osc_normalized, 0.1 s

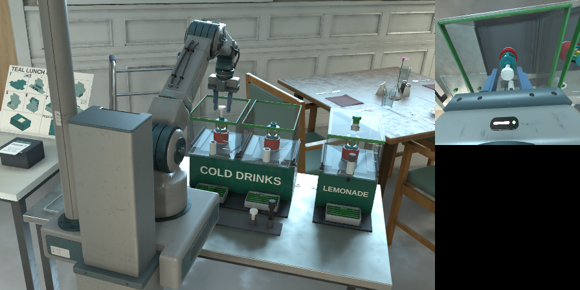R 722 35 1017, -1 3 -100, 4 -100 -3, 40. Base. Camera -857 -427 1620, 87 26 -42, 30 -95 3

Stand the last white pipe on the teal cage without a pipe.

[0.003, 0.002, 0.038, 0.000, 0.000, 0.000, 0.27, 0.000, 0.000, 0.000]
